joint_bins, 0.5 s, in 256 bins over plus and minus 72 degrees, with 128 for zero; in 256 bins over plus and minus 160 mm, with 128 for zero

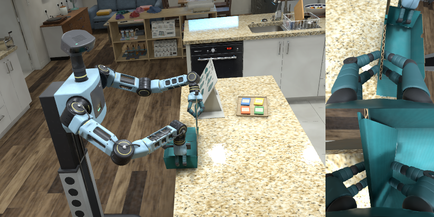R joints 52 24 -62 77 58 -87 -46, 522 -108 941, 1 8 -100, 0 100 8, 39, tips 19 -28 114, 19 27 113, -19 26 112, -19 -26 114. L joints 56 19 -25 55 71 -94 23, 608 147 1071, 3 -64 -76, -99 -13 7, 0, tips 18 9 127, 19 -4 124, -19 -6 126, -19 6 126. Torso joints 831. Base. Camera 631 -1441 1969, -12 88 -46, 99 8 -10

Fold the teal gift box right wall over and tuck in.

124 134 137 135 138 132 124 89 128 128 128 128 129 128 128 129 129 128 127 128 127 129 128 130 128 128 129 0 128 128 128 128 128 128 128 128 128 128 128 128 128 128 128 128
